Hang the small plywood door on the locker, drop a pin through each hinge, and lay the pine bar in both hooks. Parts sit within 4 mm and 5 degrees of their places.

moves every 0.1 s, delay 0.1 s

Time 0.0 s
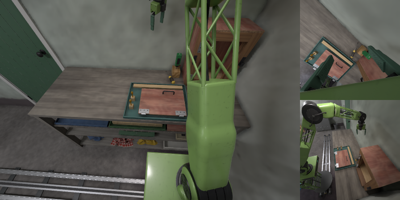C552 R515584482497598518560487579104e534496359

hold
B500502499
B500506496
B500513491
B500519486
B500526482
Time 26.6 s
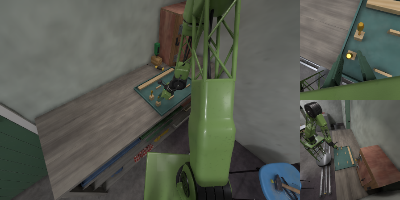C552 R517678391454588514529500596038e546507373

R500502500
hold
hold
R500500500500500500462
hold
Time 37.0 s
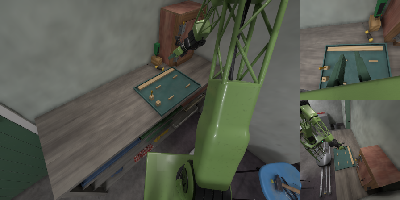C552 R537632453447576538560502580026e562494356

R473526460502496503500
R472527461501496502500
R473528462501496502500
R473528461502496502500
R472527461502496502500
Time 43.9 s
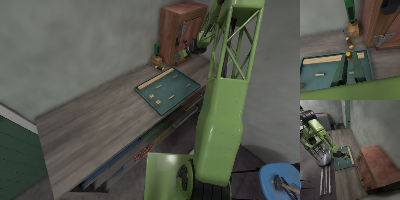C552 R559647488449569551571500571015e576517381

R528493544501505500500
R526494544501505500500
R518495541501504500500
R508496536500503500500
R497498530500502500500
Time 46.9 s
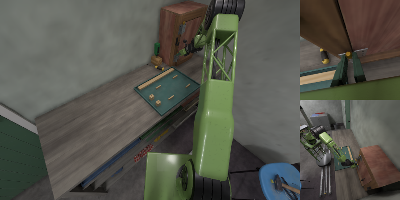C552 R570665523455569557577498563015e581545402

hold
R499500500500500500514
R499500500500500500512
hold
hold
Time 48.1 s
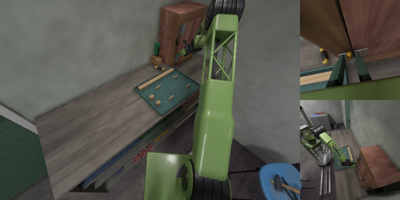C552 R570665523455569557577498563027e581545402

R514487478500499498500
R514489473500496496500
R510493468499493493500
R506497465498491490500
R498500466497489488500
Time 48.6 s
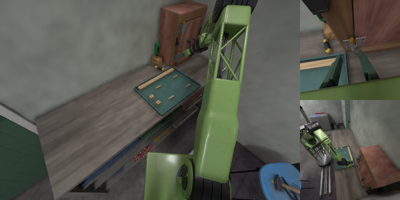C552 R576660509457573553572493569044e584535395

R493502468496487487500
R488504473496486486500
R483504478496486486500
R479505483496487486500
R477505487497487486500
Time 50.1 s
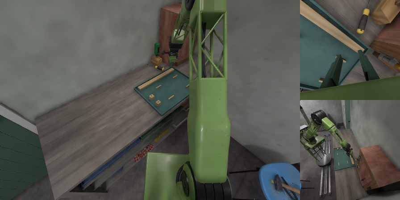C552 R547668482500597524495476597044e550522388

R479502487499487486500
R478501489499487486500
R478503490499487486500
R477506490499487486500
R478507490499487486500
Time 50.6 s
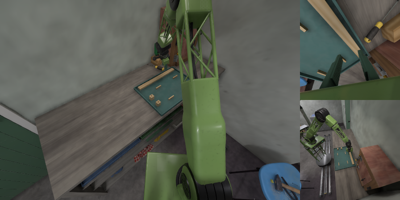C552 R535669476519595524466483592044e535521386

R478509490499487486500
R480514490499487486500
R481516490500488487500
R484516491500490489500
R488515492500492492500
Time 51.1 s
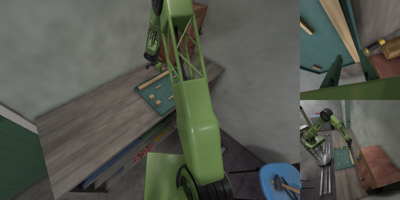C552 R524676470535589529443496582044e520524387

R493513495500495495500
R497510497
R499506499499499499500
R500502500
R500500500500500500500
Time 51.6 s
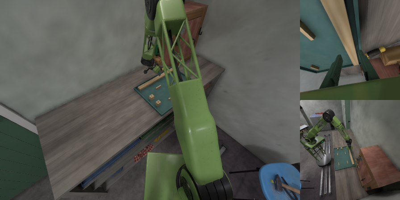C552 R522681469539587531437500578044e514529388

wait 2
R500506500
R500512500
R500517500
R501518500501500500500
R500518500
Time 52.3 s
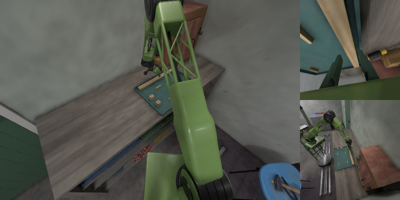C552 R522685469539587531437500578044e513531391

R500517500
R500514500
R500512500
R500508500
R500504500
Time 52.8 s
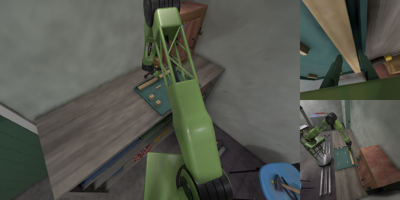C552 R522694468539586532437500578044e512537395

hold
hold
R500500500
hold
R500500500500500500460
R500500500500500500460
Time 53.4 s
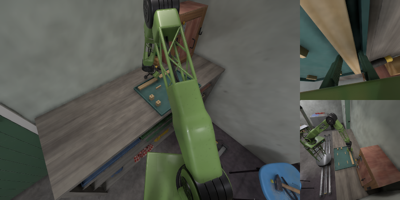C552 R522695468539586532437500578044e512538395

R500500500500500500460
hold
hold
hold
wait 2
R500495500
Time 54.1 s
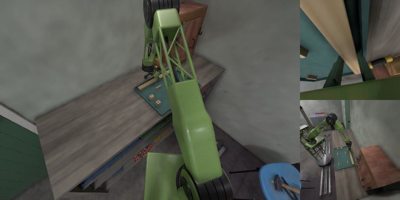C552 R522695469539586532437500578035e512538395

R500489500
R500483499
R502480497
R503477496
R505475494
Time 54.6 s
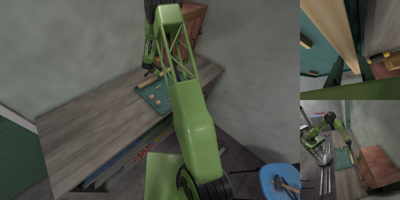C552 R522687468539586532437500578035e513534392

R505478493
R505482494
R504488495
R503492497
hold
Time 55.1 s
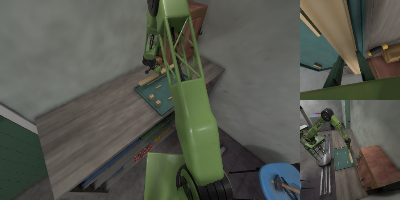C552 R525678465539586532437499578035e516525386

hold
hold
R509491501500502503500
R519482501499504506500
R530473502500505510500
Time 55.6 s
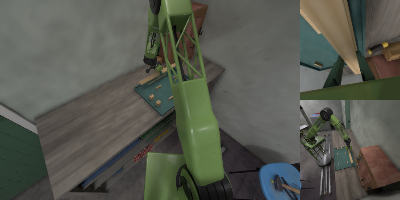C552 R527675465537587531439498579035e518523385

R534470505500505512500
R537468509501504513500
R536470513503503513500
R532475516504502512500
R527479519505502511500
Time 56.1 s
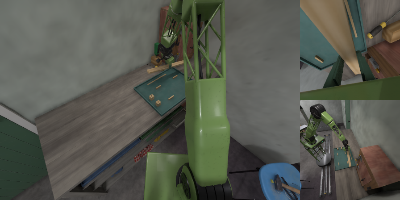C552 R545660469519593531447483583035e538511378

R524483520505501510500
R524485522506500509500
R523486523507500507500
R521489523506501507500
R520489523506501506500
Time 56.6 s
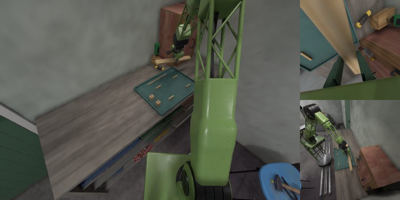C552 R558651481504591541452466581035e552509376

R522488523507501505500
R520488523507501505500
R520489522507501505500
R519489521507501505500
R518488518506501505500
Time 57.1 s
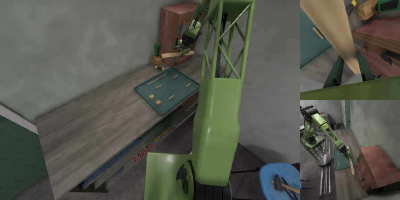C552 R569645493496586551458452577035e562511377

R517488517506501506500
R517488517507502506500
R517489516507502505500
R516488516507501505500
R517487515508501506500
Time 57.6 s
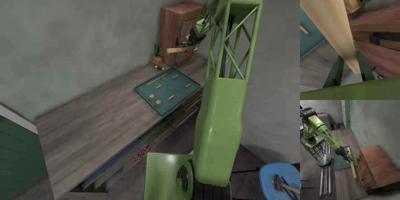C552 R579640501490579561465440572035e570513378

R517487515508501506500
R517487515508502506500
R519488516510502507500
R521488516511502507500
R523489517512503506500
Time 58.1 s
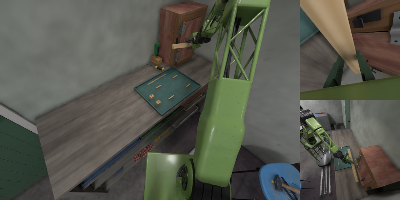C552 R588633510483566573475426562035e578515378

R524489519514503505500
R526489521515504505500
R527489523517504506500
R524489525518505506500
R520490527519505505500
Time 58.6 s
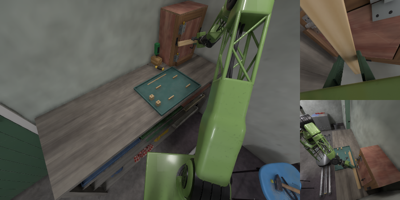C552 R602627521483543589486410541035e587521382

R513489527519504505500
R506489526519502505500
R500490525518501506500
R495491522516500505500
R492493518512500504500
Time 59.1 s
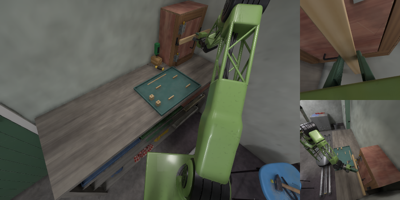C552 R607622534485511598497401510035e592534391

R492495512507500503500
R493496508504500501500
R496499504
hold
R500500500
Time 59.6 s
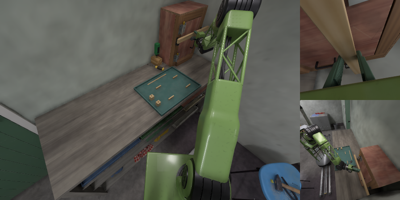C552 R604620540485500599499400500035e590540396

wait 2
R500500501
R498500503
R495500506
R492500509500500501500
R491500511
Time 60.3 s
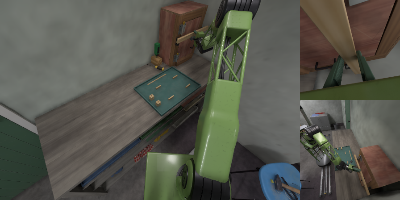C552 R603620541485501599499400500035e590541397

R491501511
R492502509
R495504506
R497508504
R498511502
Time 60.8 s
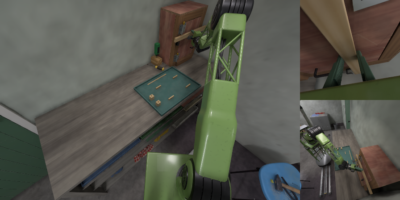C552 R599621546485501599500400501035e587544400

R499513501
R500513501
R500512501
R499509500
R500506500
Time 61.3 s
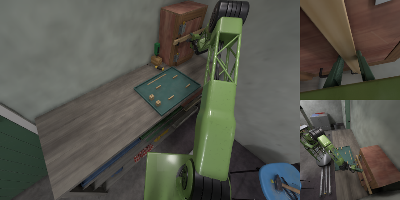C552 R598628547485501599500400501035e587549402

R500504500
hold
hold
hold
hold
R500500500500500500514
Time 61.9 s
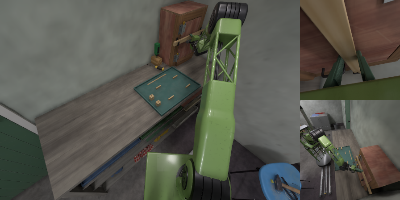C552 R598630547485501599500400501035e587550403

R500500500500499500513
hold
R500500500500500500500
R500500500
hold
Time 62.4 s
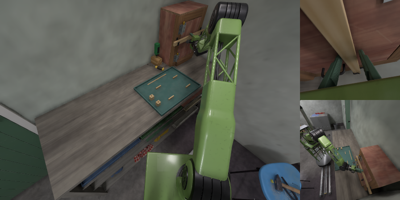C552 R598630547484501599500400501048e588550403

hold
R503500493
R506500485
R509499478
R509499474
R510499471
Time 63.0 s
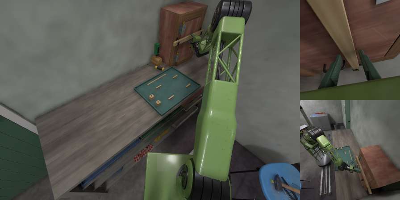C552 R601630541485501599500400501048e589547401

R511499471
R511499475
R509499479
R505500486
R503501492
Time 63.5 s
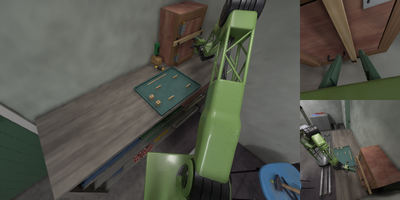C552 R606629527485500599500400500048e594539395

R502500496
hold
hold
hold
hold
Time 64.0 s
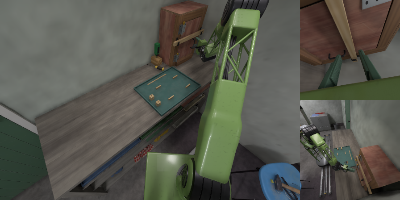C552 R607629525485501599500400501048e595538394

hold
hold
hold
hold
hold
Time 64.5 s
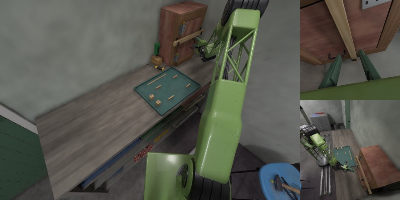C552 R607629525484501599500400501048e595538394

done
